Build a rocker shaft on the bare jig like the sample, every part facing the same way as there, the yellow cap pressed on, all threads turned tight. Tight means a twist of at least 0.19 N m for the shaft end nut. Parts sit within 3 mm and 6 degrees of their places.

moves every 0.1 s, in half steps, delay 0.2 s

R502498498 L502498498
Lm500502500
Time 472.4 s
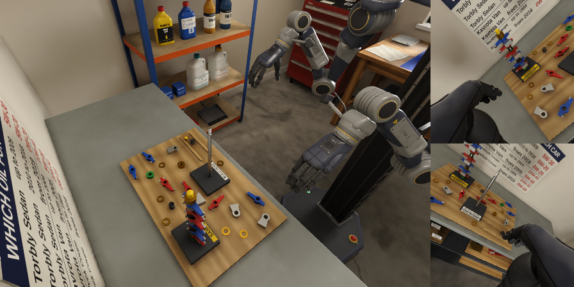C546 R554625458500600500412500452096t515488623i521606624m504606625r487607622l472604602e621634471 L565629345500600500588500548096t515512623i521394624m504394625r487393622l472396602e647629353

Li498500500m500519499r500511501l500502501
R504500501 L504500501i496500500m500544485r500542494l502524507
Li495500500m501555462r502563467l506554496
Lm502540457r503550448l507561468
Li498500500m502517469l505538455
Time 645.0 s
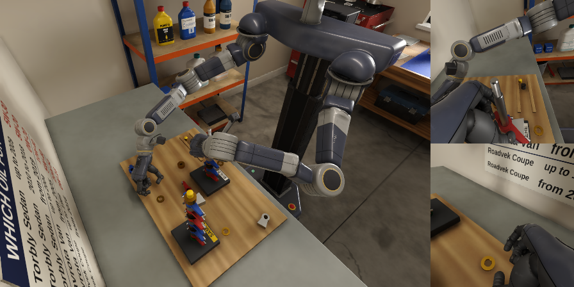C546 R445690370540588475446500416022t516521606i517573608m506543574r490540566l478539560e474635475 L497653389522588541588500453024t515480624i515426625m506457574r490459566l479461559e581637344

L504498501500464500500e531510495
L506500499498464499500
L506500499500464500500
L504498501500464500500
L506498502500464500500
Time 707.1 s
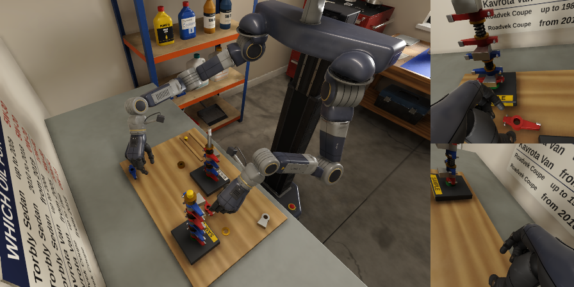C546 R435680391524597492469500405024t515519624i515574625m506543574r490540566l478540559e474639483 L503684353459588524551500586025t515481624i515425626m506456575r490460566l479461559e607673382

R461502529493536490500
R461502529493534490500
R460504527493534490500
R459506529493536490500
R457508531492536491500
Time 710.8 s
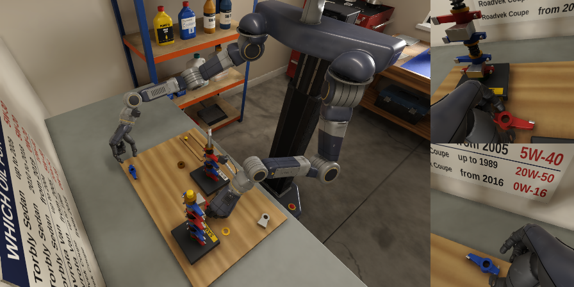C546 R411684406529588463421500439024t515519624i515574625m506543574r490540566l478540559e476643492 L497696355459588523550500587018t515476624i515430626m506456575r490460566l479461559e605673384

Lt499496500i500506500
Lt500495500i500502500
Lt500497499i500505499m500500499r500500499
Lt500493498i501509497m500500497r500499498l500500498
Lt501489497i502514496r500500497
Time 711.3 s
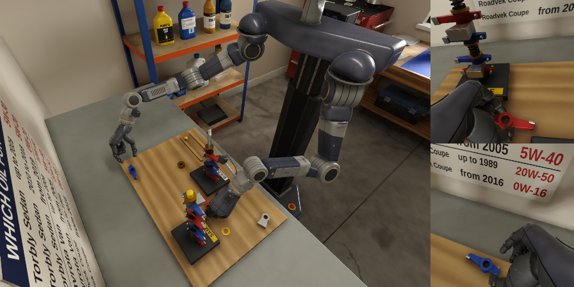C546 R411684406529588463421500439024t515519624i515574625m506543574r490540566l478540559e476643492 L497696355459588523550500587012t515473625i515435626m506456575r490460566l479461559e605673384

L501494498i502512496m500500497r500500497l500500497
L503484500t501487497i502512497m500500497r500500497
L502474501500502500500i502511497m500500497r500500497l501499498
L502466501500506500500m500500497r500500497l501499498
L502454501500514500500e497484458
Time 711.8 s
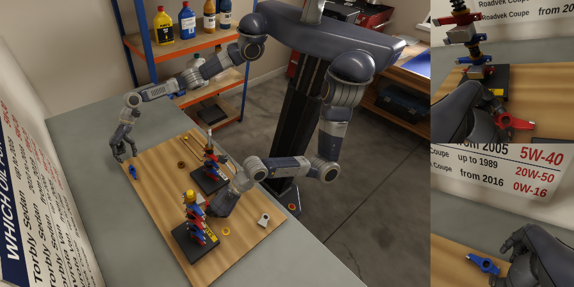C546 R411684406529588463421500439024t515519624i515574625m506543574r490540566l478540559e476643492 L497695355460588523550500587011t515473625i515437625m506456571r490460563l479460556e605673384

L500440503500526500500m500500497r500499497l500500498
L499434504500532500500
L498432506500536500500m500500497r500499497l500500498
L498436506500538500500
L498438506500536500500m500499497r500499498l500499498
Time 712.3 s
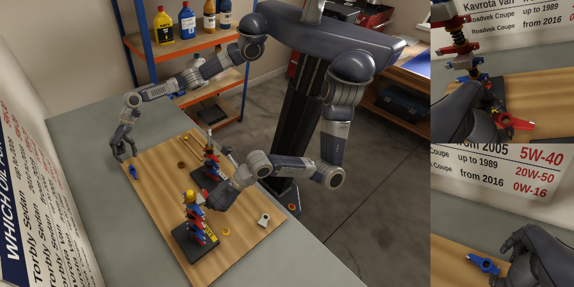C546 R411684406529588463421500439024t515519624i515574625m506543574r490540566l478540559e476643492 L497681356464589530564500577011t515473625i516437626m507456566r490459559l479460553e604668372

L498442509502536501500e486458442
L497444510502536501500
L498444509500536500500r499498499
L499444512500536500500
L499446512502536501500
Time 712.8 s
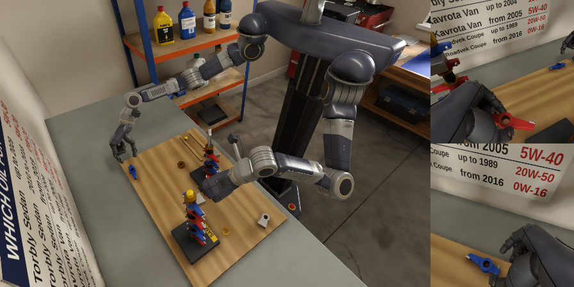C546 R411684406529588463421500439024t515519624i515574625m506543574r490540566l478540559e476643492 L496665358477589540586500550011t515473625i516437626m507455563r490458556l478459551e600658356

L498446513502536501500
L498446513500538500500
L498446516500538500500
L498446516502536501500e463450475
L499446519502536501500
